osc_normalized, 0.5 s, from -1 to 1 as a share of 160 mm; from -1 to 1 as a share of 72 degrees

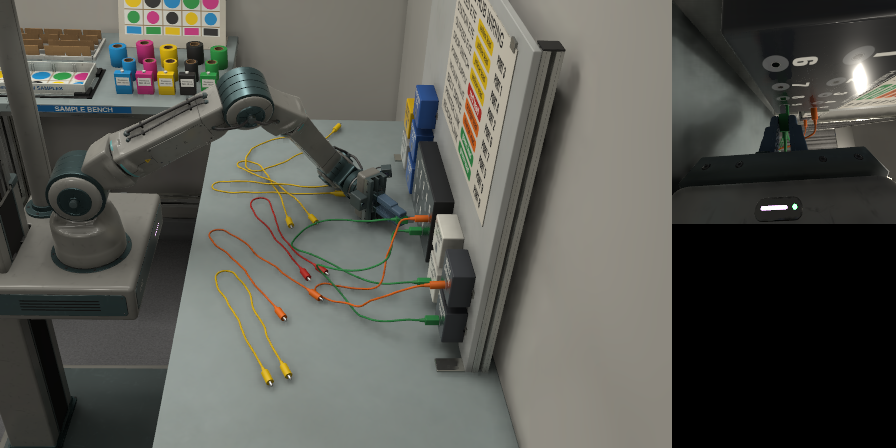R 712 8 65, 57 -82 -1, 0 -1 100, 13. Base. Camera 494 -1257 968, 5 81 -59, 100 -3 4

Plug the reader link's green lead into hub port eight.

[0.073, 0.005, 0.000, -0.005, 0.000, 0.000, 1.00, 0.000, 0.000, 0.000]
